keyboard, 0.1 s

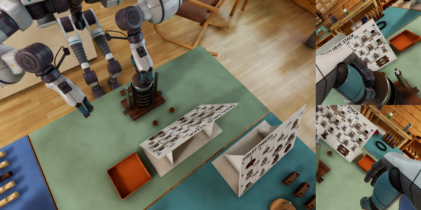R -286 704 350, 0 100 0, 71 0 -71, 40, tips 22 28 153, 33 88 155, 9 88 154. L -39 687 501, 0 100 0, -58 0 82, 15, tips 21 -38 154, 34 -73 155, 9 -73 154. Base. Camera 937, 4 89 46, 100 -5 0

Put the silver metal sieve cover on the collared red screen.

L> f2 x15
